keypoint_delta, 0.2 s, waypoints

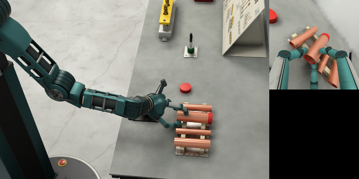R 73 1255 1090, 80 59 5, 16 -14 -98, 41, tips 0 -30 152, 23 13 151, -25 14 152. Base. Camera 1308, -6 71 70, 100 8 0

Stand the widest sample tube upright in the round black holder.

R503487496501497483496502518t500516493i481489491m521487489 B500500500
